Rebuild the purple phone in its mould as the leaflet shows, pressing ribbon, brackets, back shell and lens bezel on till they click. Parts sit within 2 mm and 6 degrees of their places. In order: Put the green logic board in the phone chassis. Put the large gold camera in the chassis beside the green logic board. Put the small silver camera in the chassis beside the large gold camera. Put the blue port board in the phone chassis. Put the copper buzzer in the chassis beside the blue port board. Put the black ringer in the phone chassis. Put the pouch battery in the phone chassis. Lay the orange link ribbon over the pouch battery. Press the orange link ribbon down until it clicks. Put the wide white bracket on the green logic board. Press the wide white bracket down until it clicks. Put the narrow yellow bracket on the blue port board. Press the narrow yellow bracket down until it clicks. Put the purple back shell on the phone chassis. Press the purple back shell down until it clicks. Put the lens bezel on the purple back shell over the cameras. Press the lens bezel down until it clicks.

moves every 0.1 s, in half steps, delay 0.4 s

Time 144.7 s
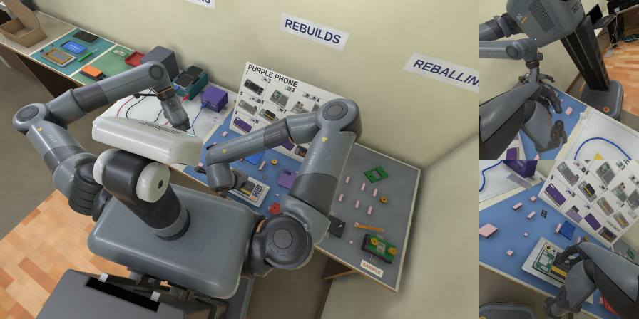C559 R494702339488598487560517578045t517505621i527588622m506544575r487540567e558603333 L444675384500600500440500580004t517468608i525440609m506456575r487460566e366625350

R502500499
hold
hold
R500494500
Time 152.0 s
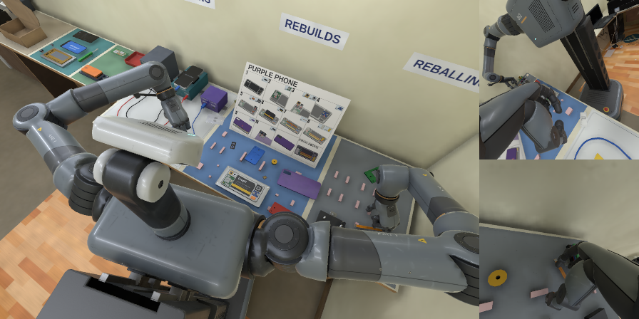C559 R625705311494599516535517408034t517512624i527581624m506545563r486543557e595603258 L444675384500600500440500580004t517468608i525440609m506456575r487460566e366625350

R501492502t500497500i500503500m500499503r500499502
R499490504t500492500i501507501m500498507r500499505
R495492505t500489500i501510501m500499507r500498509
Rm500499508
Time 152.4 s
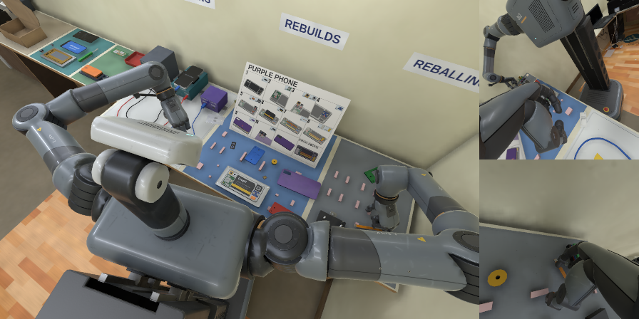C559 R625706310494599515535516408034t517512624i527580624m506545563r486543557e595603259 L444675384500600500440500580004t517468608i525440609m506456575r487460566e366625350

R499500502m500501506
Rr500499502
R500502500
hold
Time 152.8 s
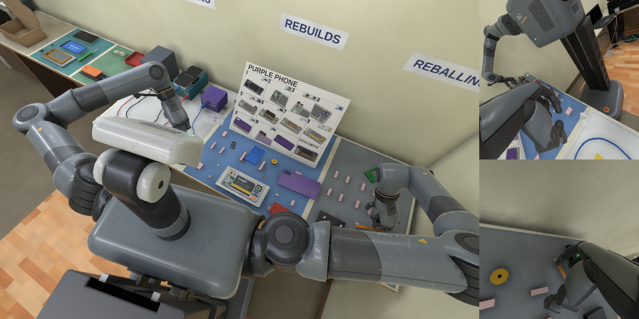C559 R624704311494599516535517408045t517504624i527589625m506543570r487541563e594603258 L444675384500600500440500580004t517468608i525440609m506456575r487460566e366625350

hold
hold
R500502500
R500504500
R500504500
